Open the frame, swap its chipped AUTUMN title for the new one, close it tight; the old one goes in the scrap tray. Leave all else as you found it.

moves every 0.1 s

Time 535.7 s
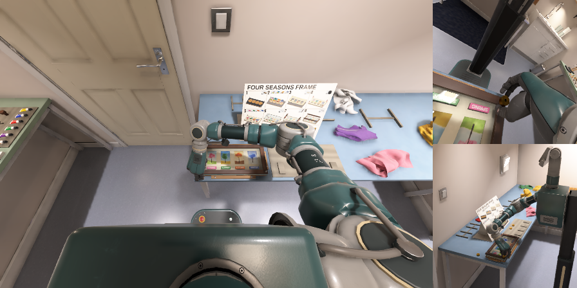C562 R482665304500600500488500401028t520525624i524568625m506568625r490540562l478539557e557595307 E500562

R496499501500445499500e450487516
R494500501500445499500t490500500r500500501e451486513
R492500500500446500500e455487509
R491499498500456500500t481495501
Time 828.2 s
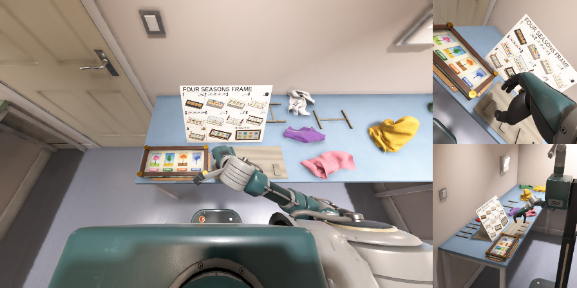C562 R501640304500600500474500597050t515514624i524579625m506579625r490540566l479539559e580622253 E500562

hold
hold
hold
hold
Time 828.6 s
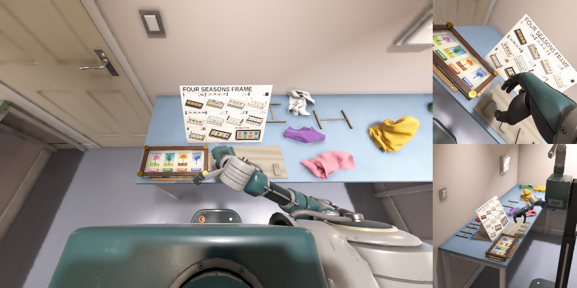C562 R501640304500600500474500597050t515514624i524579625m506579625r490540566l479539559e580622253 E500562

hold
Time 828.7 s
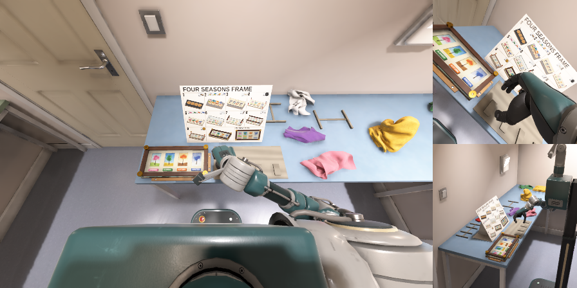C562 R501640304500600500474500597050t515514624i524579625m506579625r490540566l479539559e580622253 E500562

R499500499
done
